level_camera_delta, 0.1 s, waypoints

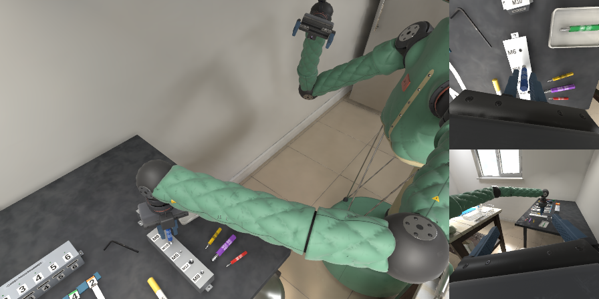R 296 434 1033, -36 7 -93, -92 -22 34, 110. L -153 715 453, 0 100 0, 92 0 38, 22. Camera 798, 0 68 74, 100 1 0

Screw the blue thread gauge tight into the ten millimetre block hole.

R500499500500500500500 L500499500500501500486
